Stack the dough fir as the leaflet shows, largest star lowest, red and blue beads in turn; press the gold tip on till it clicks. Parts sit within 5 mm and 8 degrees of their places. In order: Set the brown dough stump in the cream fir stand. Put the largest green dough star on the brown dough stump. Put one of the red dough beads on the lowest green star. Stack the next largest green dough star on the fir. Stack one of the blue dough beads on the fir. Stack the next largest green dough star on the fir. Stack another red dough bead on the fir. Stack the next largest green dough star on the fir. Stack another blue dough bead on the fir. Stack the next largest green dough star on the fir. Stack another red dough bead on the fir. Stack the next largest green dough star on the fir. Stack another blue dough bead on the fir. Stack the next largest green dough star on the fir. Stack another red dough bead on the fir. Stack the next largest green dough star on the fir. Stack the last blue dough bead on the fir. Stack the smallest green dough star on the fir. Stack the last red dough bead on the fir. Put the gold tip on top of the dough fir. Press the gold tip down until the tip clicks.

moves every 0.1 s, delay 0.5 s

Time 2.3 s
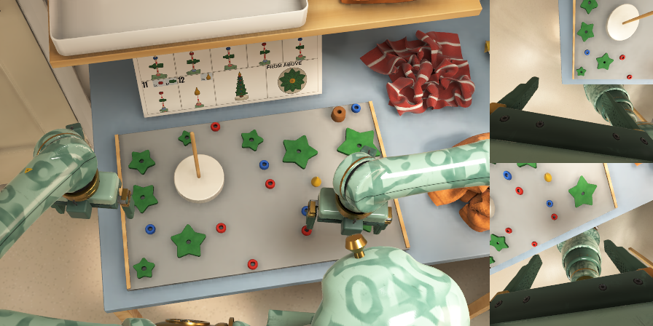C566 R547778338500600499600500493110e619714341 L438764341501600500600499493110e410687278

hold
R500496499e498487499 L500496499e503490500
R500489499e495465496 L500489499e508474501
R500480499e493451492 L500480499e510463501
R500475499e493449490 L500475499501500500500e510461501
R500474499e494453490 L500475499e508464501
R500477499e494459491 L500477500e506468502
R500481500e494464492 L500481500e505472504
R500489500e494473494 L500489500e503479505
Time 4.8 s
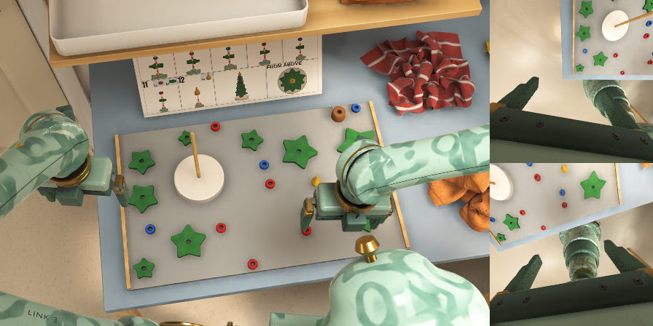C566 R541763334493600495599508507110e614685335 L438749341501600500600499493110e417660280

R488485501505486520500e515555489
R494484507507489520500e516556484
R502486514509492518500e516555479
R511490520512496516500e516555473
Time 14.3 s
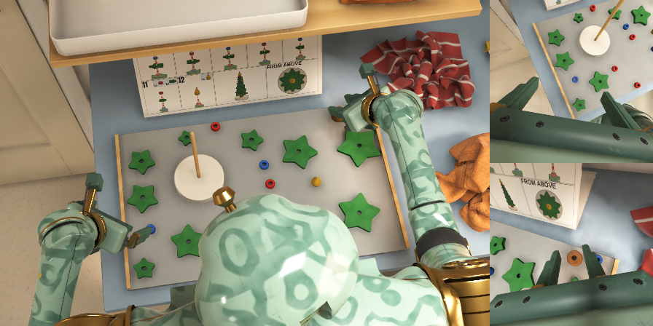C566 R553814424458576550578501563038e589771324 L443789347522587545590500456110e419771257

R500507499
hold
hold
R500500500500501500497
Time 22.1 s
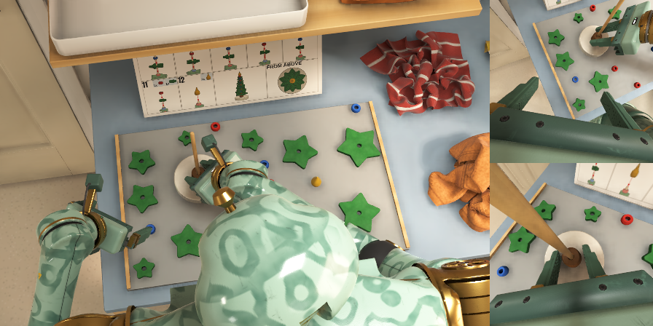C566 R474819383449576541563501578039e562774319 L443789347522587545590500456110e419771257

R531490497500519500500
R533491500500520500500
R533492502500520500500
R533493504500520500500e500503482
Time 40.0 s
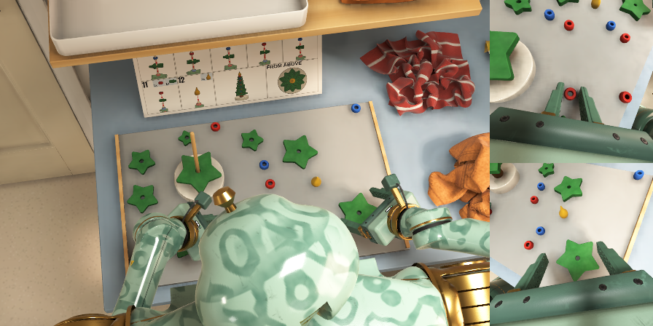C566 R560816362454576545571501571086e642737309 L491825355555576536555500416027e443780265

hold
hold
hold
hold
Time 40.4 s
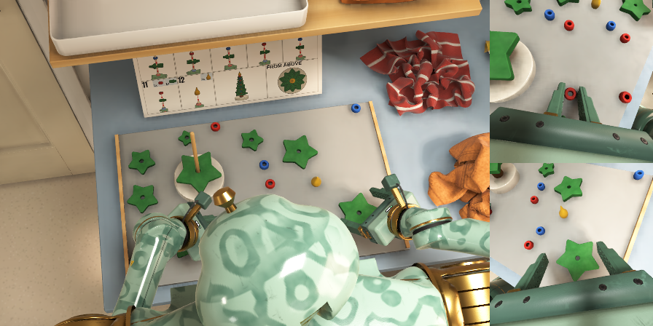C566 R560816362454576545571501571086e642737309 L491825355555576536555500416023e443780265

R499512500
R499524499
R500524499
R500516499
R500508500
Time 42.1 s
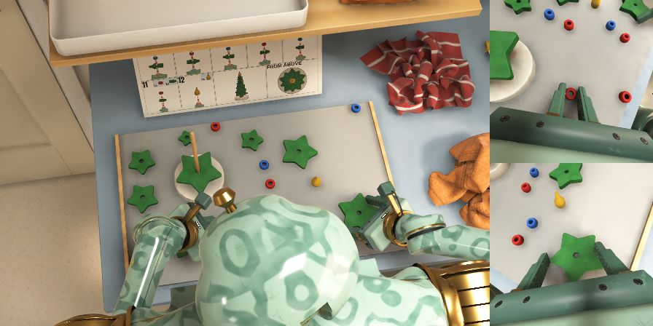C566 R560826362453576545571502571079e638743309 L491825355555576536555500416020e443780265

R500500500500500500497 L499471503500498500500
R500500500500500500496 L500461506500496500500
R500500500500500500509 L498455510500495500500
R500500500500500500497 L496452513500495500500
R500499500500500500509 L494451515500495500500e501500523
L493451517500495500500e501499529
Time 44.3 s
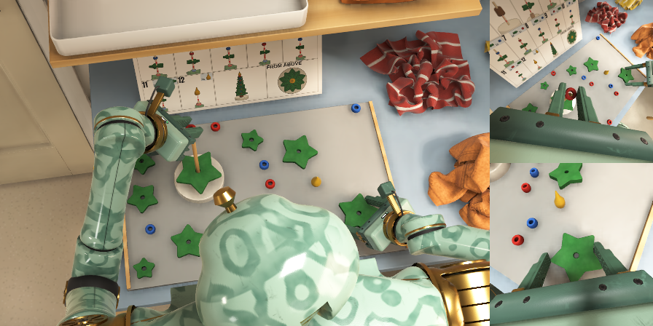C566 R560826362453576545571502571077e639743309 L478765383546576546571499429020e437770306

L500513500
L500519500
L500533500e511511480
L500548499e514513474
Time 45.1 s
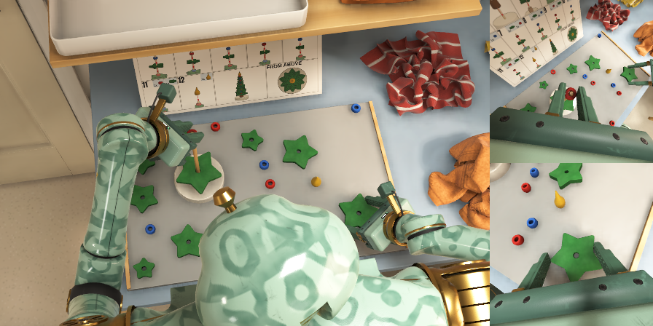C566 R560826362453576545571502571077e638743309 L478771383546576546571499429020e439773302

R499500500500500500497 L500541499e505503490
L500527500e503502494
L500513499
R500500500500500500496 L500504499500500500507
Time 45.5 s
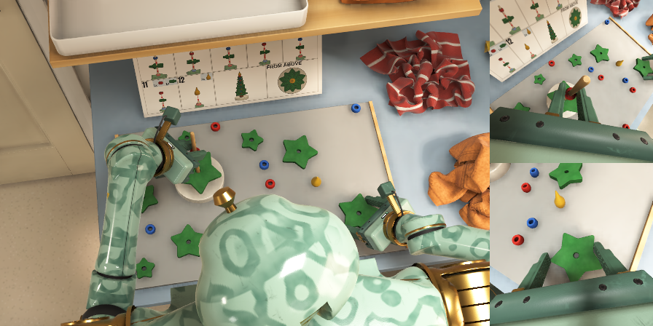C566 R560826362453576545571502571077e638742309 L478793383546576546571499430020e444777291

R500500500500500500509
R500500500500500500497 L500500500
R500499500500500500496
R500499500500500500509
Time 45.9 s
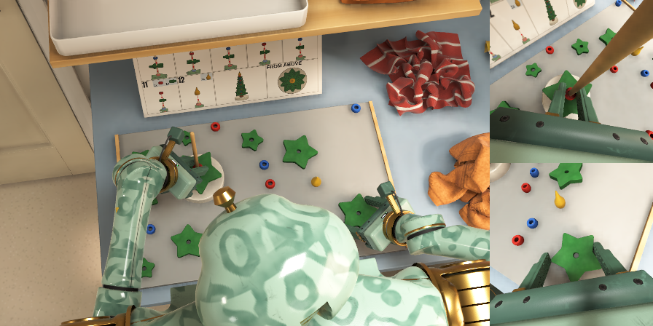C566 R560826362454576545571502571075e638743309 L478810383546576546571500430020e446779287

R500500500500500500497
hold
R500500499500500500509
hold
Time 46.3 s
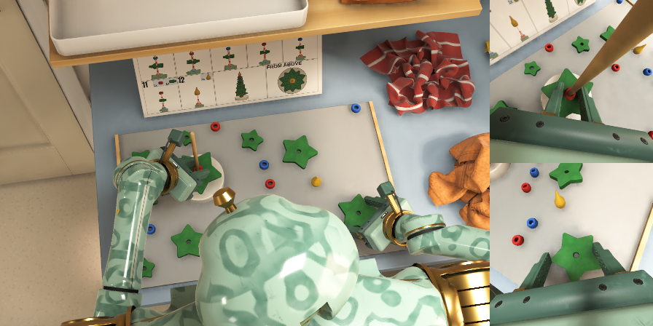C566 R560826362453576545571502571074e638743309 L478812383546576546571500430027e446779286

hold
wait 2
R500500500500500500508
hold
hold
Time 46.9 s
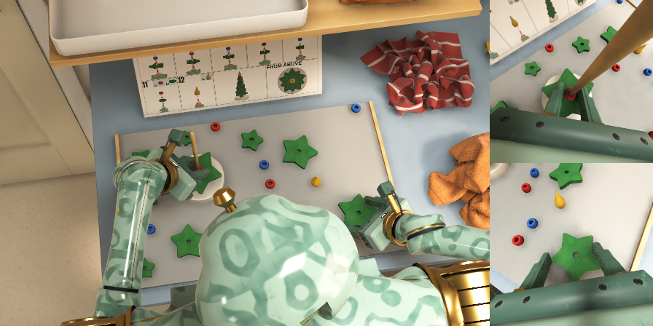C566 R560826362453576545571502571073e638743309 L478811383546576546571500430027e446779287

hold
R500500500500500500508
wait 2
L494495494
R500500500500500500508 L488491488500499500500
L480490480500494500500
L474492473500489500500
L470497468500485500500e499502456
L470503465500484500500e503500452
R500500500500500500508 L470509462500484500500e504498450
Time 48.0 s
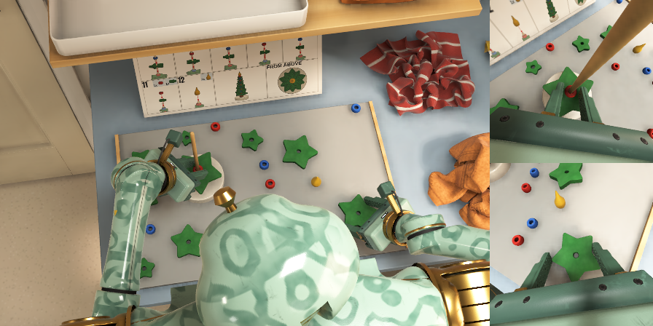C566 R560826362453576545571502571072e638743309 L477810382546576546571500430027e445779286

L471512464500485500500e506495452
L476516472500487500500e509494462
L482518480500489500500
L490512490
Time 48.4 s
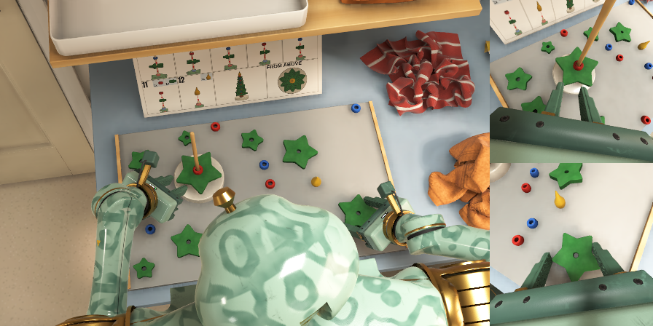C566 R560826362453576545571502571071e638743309 L465808370537576554582500443027e442780272

L497504497
L500501499
R500500500500500500508
R500498500 L500500500500499500500
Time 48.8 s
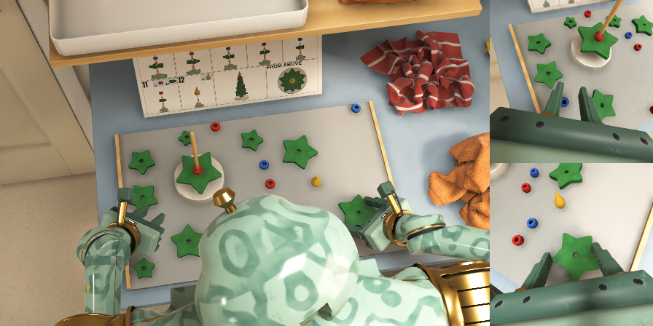C566 R560826362453576545571502571071e638743309 L455812357527575560591499459027e444778253

R500492500
R498484500
R490474502
R480465505
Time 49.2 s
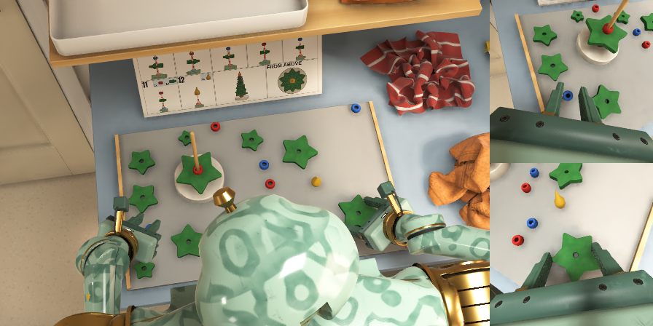C566 R560826362453576545571502571070e638743309 L453815355524575561593499464027e446777249

R470461507500499500500e496498517
R464462509500498500500e490504521
R460463510500497500500e485509523
R460463510500497500500e481511524
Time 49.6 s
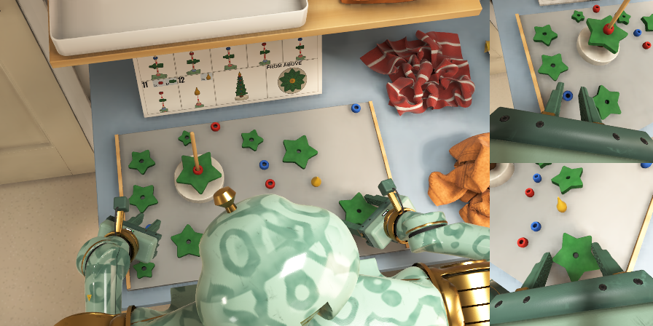C566 R560821362453577545571502571070e639741309 L453815355523575561594499465027e446777249

R459463510500497500500e477513527
R459465510500497501500e473512529
R457466509501496501500e469510531
R457466509501496500500
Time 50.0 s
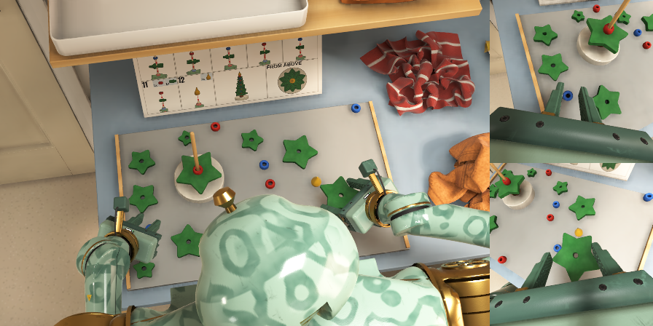C566 R546805365453577543569502572070e638740315 L453815355523575561594499465027e446777249

R457466509500496500500
R457467509500495500500
R455468508500494500500
R454470508500494500500
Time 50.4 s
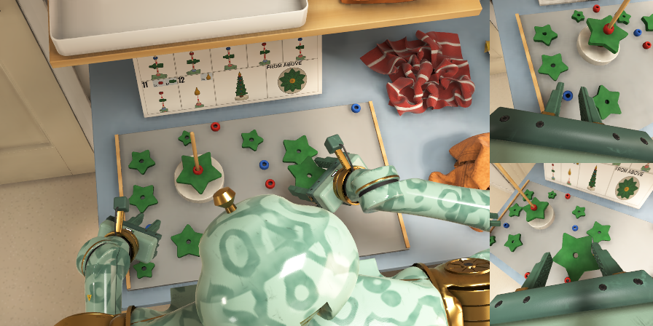C566 R529790369450576541565502576070e628745327 L453815355523575561594500465027e446777249

R453472508500494500500
R453474508500494501500
R451481508500493501500
R451489508501493501500
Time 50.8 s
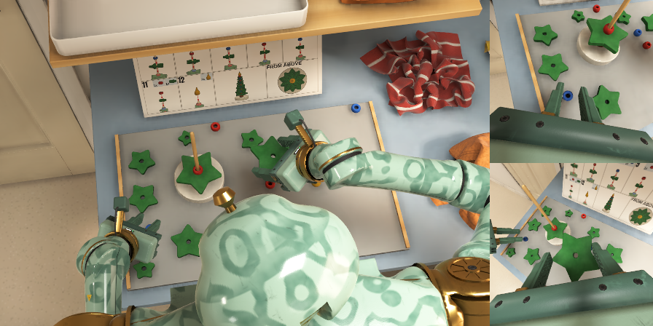C566 R510775373448577538560501580070e612747341 L453815355523576561594500465027e446777249

R460500508501494500500
R473507506501496500500
R488507504500498501500
hold
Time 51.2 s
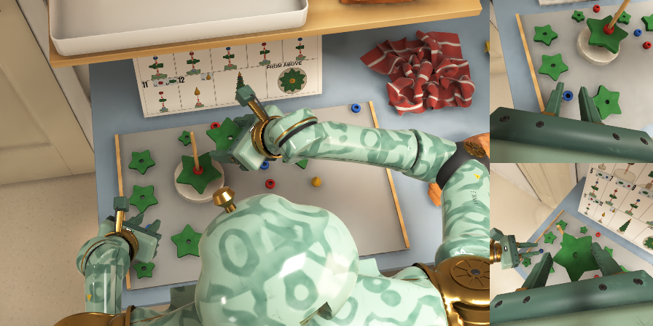C566 R490764377445577532552501586070e592743353 L453815355523576561594500465027e446777249

hold
hold
R500502500 L500512499500506500500
R500504500 L500523499500511500500
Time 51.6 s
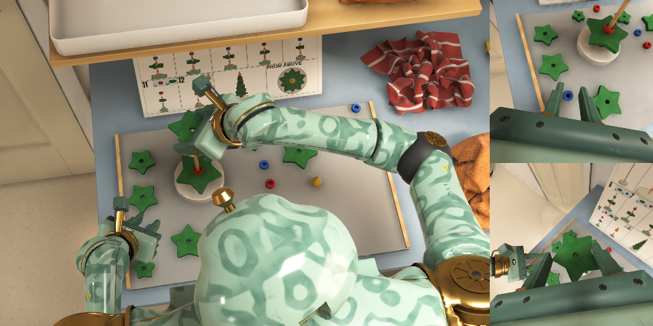C566 R474765380443577528545500589070e576742357 L452816355523576561594499465027e446777249

R500506500 L500522500500508500500
R500508500 L500516500500503500497
R501512500 L501508499500501500496
R501517500
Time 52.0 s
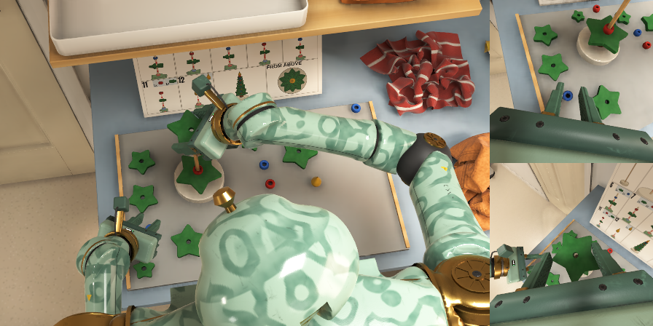C566 R474765380442576528545501590070e576742356 L453816355524575561593499464027e446777249

R500521500 L500500500500500500497
R500524500
R500524500 L500500500500499500497
R500524500
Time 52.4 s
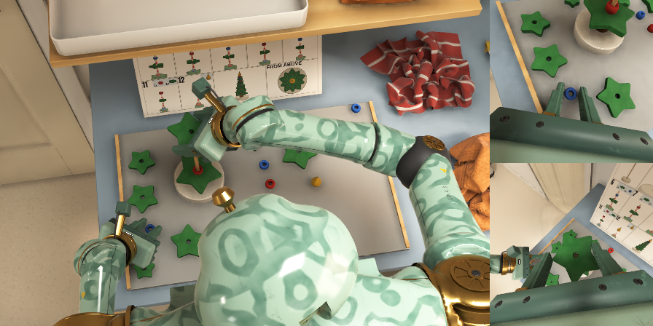C566 R474768380442576528545501590070e576743356 L453825355530576558589499455023e440777251

R501525500
R500525500 L500500499500500500496
R500525500 L500500499500500500509
R500524500 L500500500500500500497
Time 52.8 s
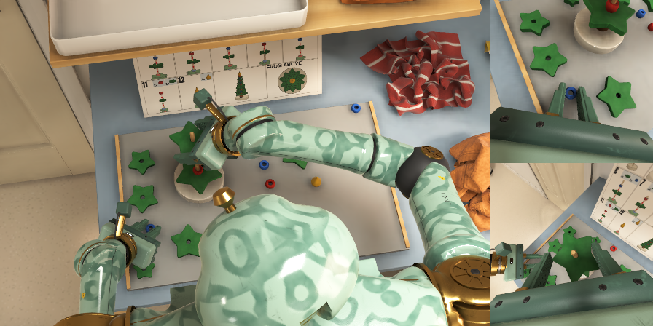C566 R474778380442576528545501589070e577748353 L453825355530576558589500455020e440777251

R501525500 L500500500500500500496
R501525500 L500500500500501500509
R500525500
R500524500
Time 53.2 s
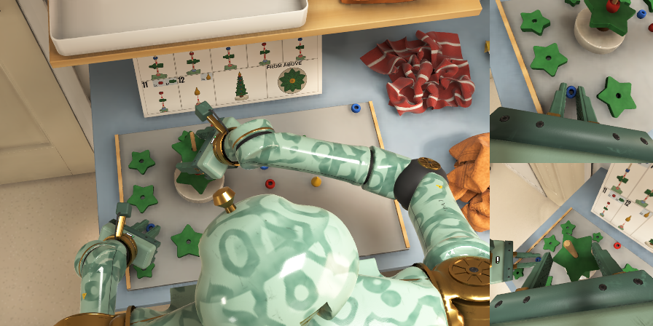C566 R474788380442576528545501589070e577752349 L453825355529575559590500456017e441777250

R500523500
R500520500
R501513500
R501505501500500500517 L500500500500499500509
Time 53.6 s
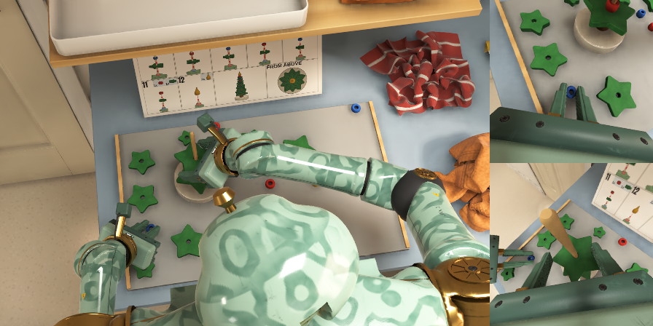C566 R474799380442576528545501589069e576756346 L453825355530575558589500455017e440777250

hold
R500500500
hold
hold
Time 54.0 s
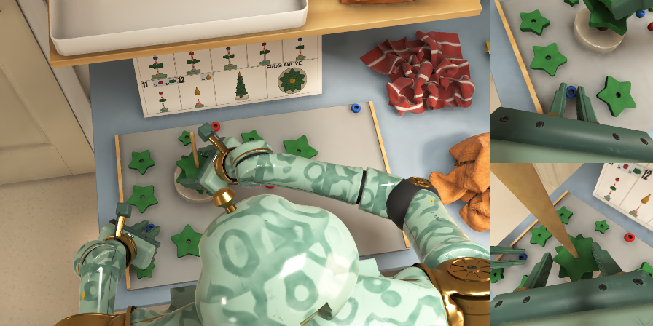C566 R474809380442576528545501589069e575759343 L453825355530575558589500455018e440777250

hold
R501492499 L501492501
R505485499 L501483501e501501501
R519483497501503500500 L502471503500501500500e499501503
R534487496500507500500 L505461505500502500500e496501508
R545494503500509500500 L508453510e495502516
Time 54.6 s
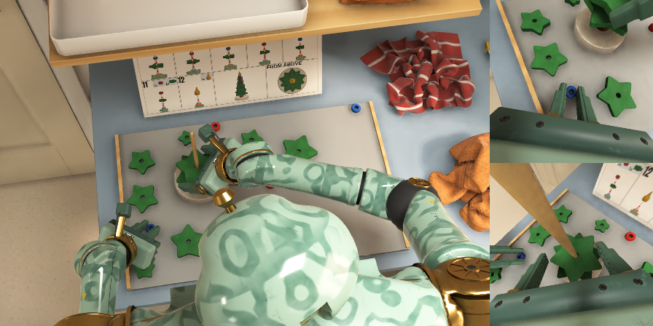C566 R474809381442576528545501589086e575759343 L453825355529575559590500456018e440777250

R549501510500510500497 L511451515500501500500e495504525
R550506515500511500496 L513452520500501500500e497505533
R550507517500512500500 L515453522500501500500e499504540
R549507518500513500500 L517454523e500503545
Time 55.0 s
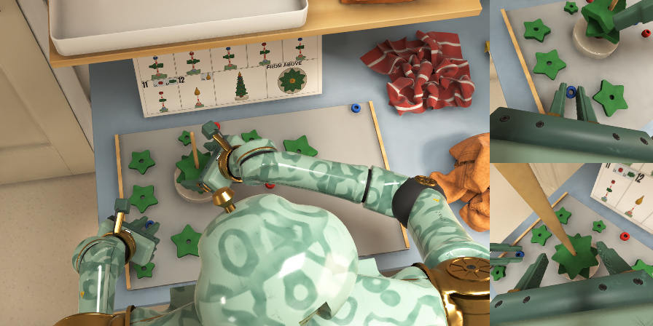C566 R477804380442576529546501589086e579759343 L453818355530575559589500455018e440777251

R548509518500513500497 L517454523e502501549
R547513520500514500500 L518454523e505497551
R543516521500515500500 L520456523e508493552
R534520520500513499500 L524459524500499500500
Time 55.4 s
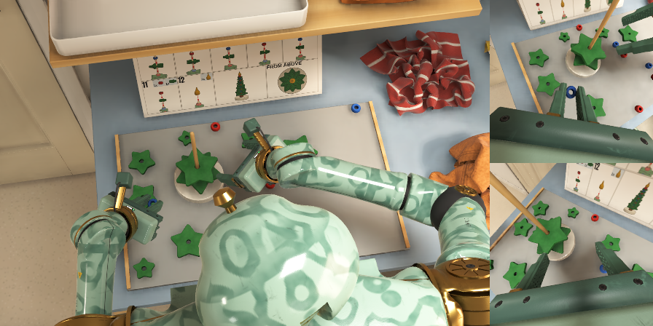C566 R498804383447576537559501581082e596759339 L457798361530576558589500454018e439779260

R523520517500511499500 L526465524
R511513510 L524480522500499500500
L520495517
L511501509
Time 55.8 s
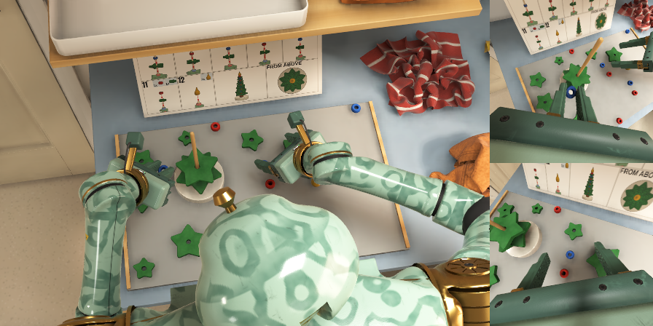C566 R518808392455576547574502568079e608757333 L465778370531576558588500453018e440779280

hold
hold
R500500500
R500502500
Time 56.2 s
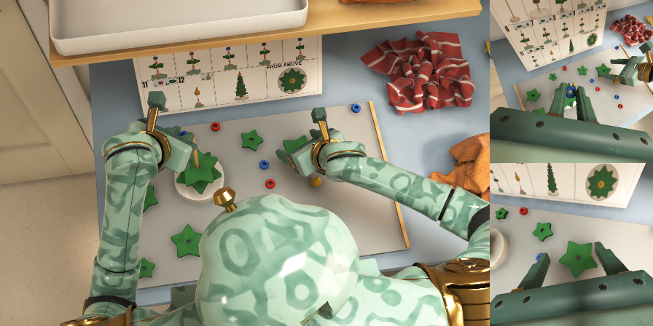C566 R529816399463577553583501555079e609759331 L475765380530576557589499454018e446774300

R500512500 L500501500
R500522500500501500500 L500503500
R500522500 L500506500
R500516499500500500497 L500508500
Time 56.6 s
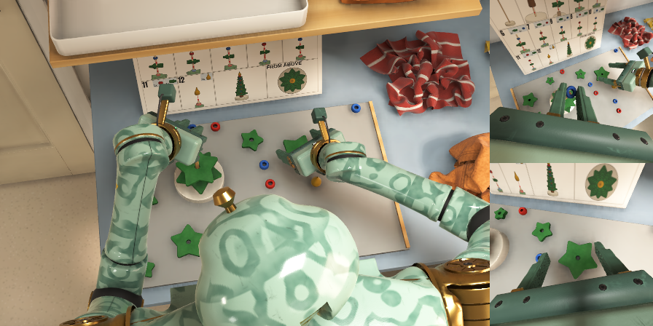C566 R529816399463576553583501555079e609759331 L478765383530576558589499454018e447774302

R500508499500500500496 L500512499
L500519499
R500500500500500500497 L500531500e498507481
L500541500
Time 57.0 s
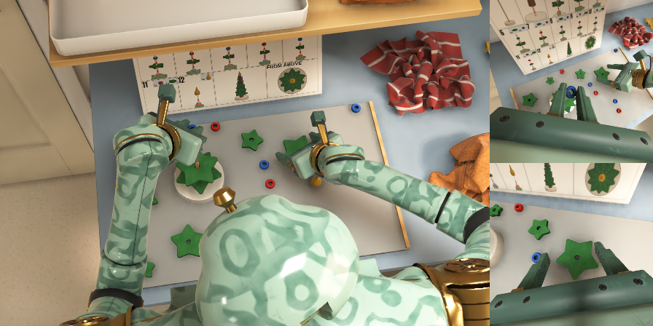C566 R529821399464577553583501555079e607761330 L478766383530576558589499454018e447774301

L500546499
L500546499
L500547499
L500545500
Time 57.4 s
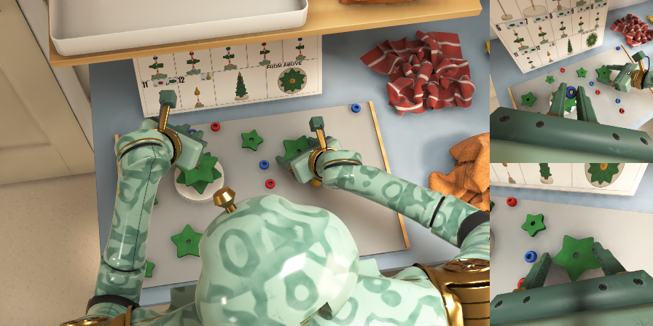C566 R528825399464576553584501555075e605762329 L478771383530576558589499455018e446775298

L500537499
L500525499
L500514499
L500506499500499500510
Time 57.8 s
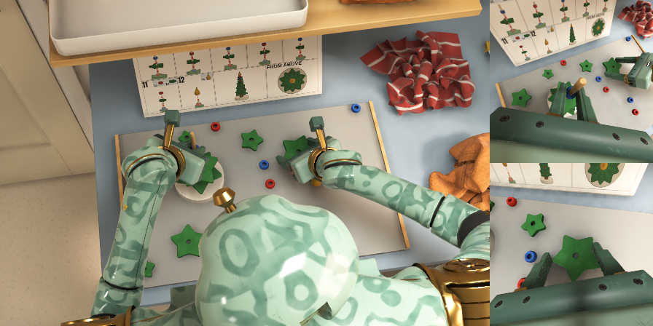C566 R528825399464576553584501555072e605762329 L478790383530576558589500455018e444778288

R500500500500500500497 L500501500500500500509
R500500500500500500496 L500500500
R500500500500500500509
hold
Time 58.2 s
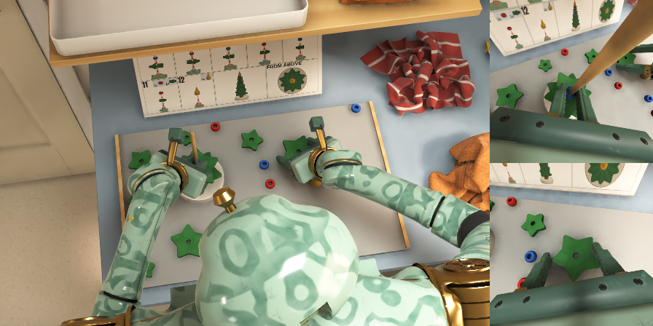C566 R528825399464576553584501555072e605762329 L478805383530576558589499455018e443779283

R500500499500500500497
R500500499500500500509
hold
hold
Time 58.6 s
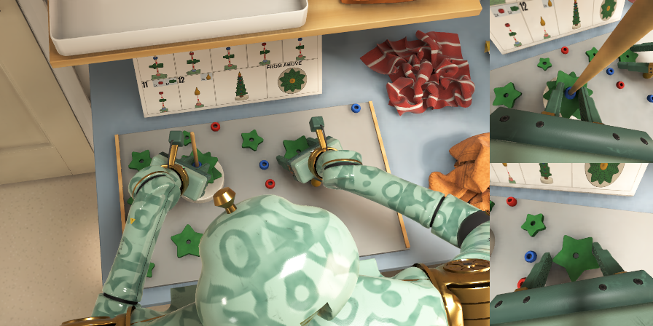C566 R529825399464576553584501555071e605762329 L478807383530576558589499455027e442779283

hold
hold
R500500500500500500508
hold
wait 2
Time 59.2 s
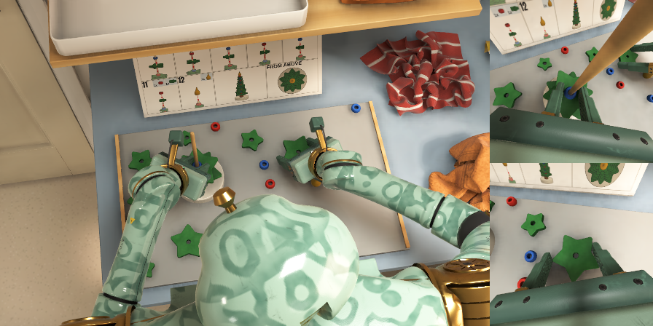C566 R529825399464576553584501555070e605762329 L478807383530576558589499455027e442779283

hold
R500499500500500500508 L496495493
L492491485
L487490477500505500500e484499482
R500500500500500500508 L481491471500511500521e472495479
R500500500 L475494468500513500500
L471496468500513500529
L468498468500513500500
R500499500500500500508 L467501469500512499500e461481475
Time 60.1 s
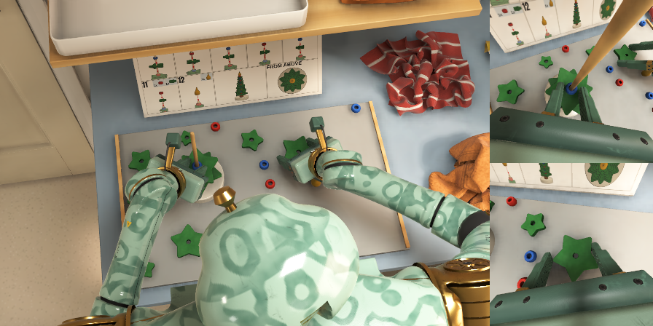C566 R529825399464576553584501555069e605762329 L476805380530576558589500455027e441779280

L473507475499510499500e473484479
L481510483500507500500
L490508492500504500500
R500500499500500500508 L496503497
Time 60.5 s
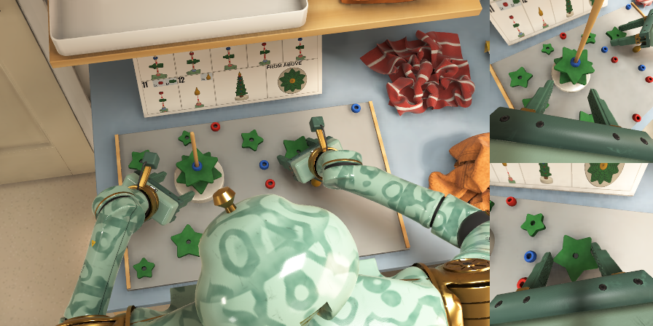C566 R529825399464576553584501555068e605762329 L466802367539576553580500440073e426775270

hold
hold
R500492500 L512505493500501500500
R500484500 L525511487500503500500
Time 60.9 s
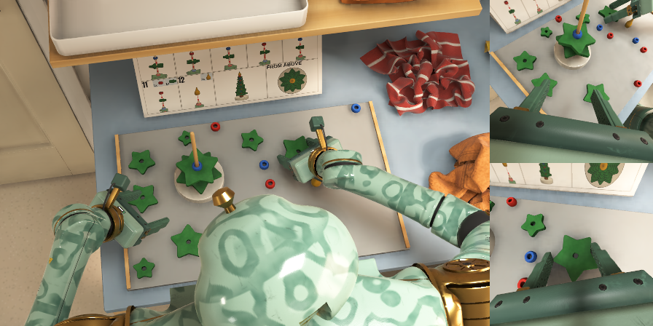C566 R529825399464576553584501555067e605762329 L455804357546576546571500429072e414769261

R497472500e508492506 L535514481500504500500
R493462499e506491509 L540515478500504500500
R487457497500501500500e501492509 L536516482
R482456495e495495510 L529515489500502500500
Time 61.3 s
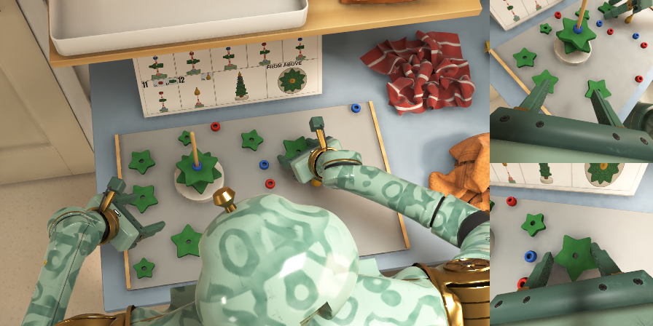C566 R529825399464576553584501555066e605762329 L454805356547576545570500428072e413768260

R477456493500501500500e489497512 L516510494
R474457492500502500500e484499513
R471457491
R471459489500501500500 L500499500
